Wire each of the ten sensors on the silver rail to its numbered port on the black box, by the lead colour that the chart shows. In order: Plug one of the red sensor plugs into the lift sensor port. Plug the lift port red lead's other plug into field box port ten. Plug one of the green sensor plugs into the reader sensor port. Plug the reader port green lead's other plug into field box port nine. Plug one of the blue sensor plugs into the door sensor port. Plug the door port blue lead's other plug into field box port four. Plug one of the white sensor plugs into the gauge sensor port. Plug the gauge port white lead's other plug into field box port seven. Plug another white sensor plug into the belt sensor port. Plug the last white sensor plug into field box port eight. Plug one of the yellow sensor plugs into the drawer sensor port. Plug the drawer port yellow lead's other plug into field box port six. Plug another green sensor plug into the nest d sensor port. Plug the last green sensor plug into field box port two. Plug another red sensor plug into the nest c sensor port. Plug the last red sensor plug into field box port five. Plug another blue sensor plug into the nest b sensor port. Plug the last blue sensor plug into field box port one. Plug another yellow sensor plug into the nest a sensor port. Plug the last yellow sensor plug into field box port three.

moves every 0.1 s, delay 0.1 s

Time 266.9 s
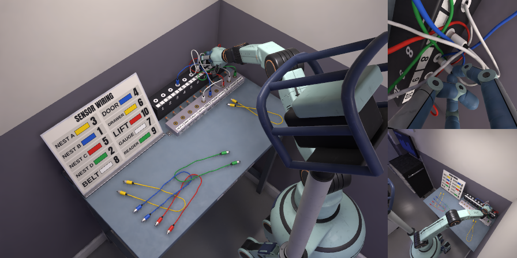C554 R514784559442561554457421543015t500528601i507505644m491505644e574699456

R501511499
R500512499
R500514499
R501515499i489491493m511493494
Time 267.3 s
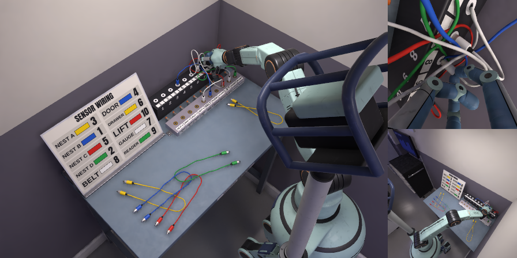C554 R514786559441560554457420543020t500528601i507510644m491510645e574700457

R501517499t500500501i489491493
R500518500
R500517500
R499515500
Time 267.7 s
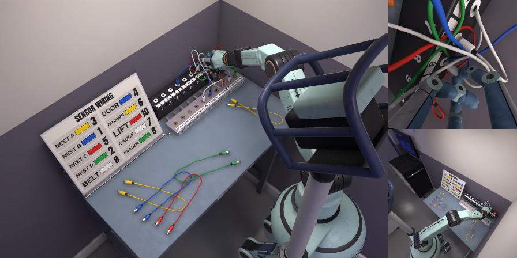C554 R515787559441560554458420542025t500528602i507515645m491515645e574701457

R498511501
R498507501
R497502501
R497498502
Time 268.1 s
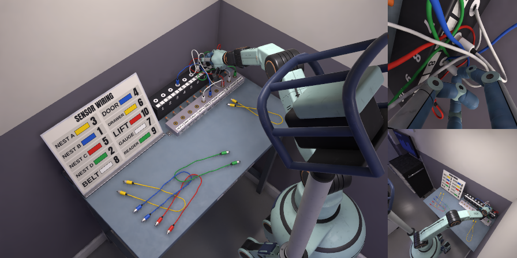C554 R515787559441560554457420542024t500528602i508513645m491513645e574700457

R498497501
R498498501i489494493m511494494
Ri488496494m511497495
Ri487498493
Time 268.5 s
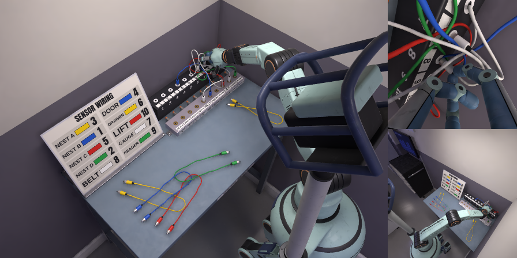C554 R514785559442561553457421543016t500528602i507506644m491506644e574700456

Ri486497492m511499495
Ri485497491
R500500500t500500499
R500498500
R500495500
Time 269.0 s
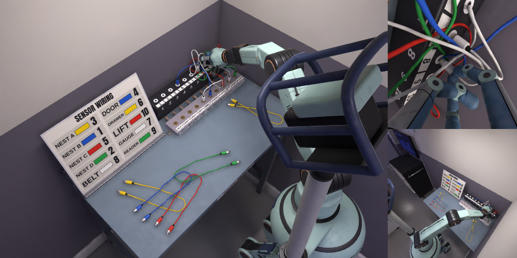C554 R514785559442561553457421543016t500528602i507506644m491506645e574700456

R500493500
R500493500
R500496500
hold
